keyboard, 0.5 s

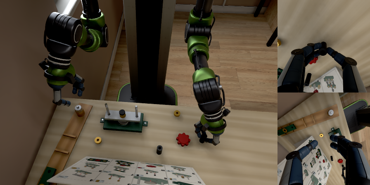R -237 542 385, 0 100 0, 47 0 88, 32, tips 0 -24 145, 12 24 146, -12 24 146. L 247 742 326, 0 100 0, 52 0 -85, 12, tips 0 15 145, 12 -14 146, -12 -15 147. Base. Camera 1542, -2 80 59, 100 2 0

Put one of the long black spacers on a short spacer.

L> a88 r57 w28 i1 e5 x12 thumb 0 -2 -1 index 0 3 -1 middle 0 2 -1
